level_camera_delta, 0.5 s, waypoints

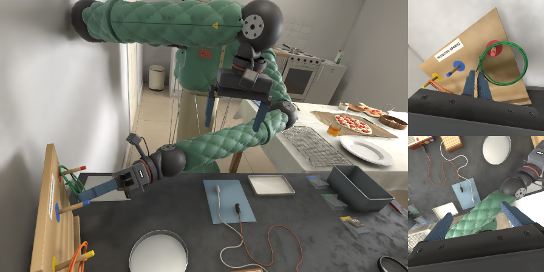R 106 225 436, 0 100 0, -100 0 -8, 110. L -189 370 297, -74 4 -67, -46 70 55, 8. Camera 534, 9 53 85, 99 -16 0

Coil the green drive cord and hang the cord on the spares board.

R500500500500500500500 L559484534500500500540
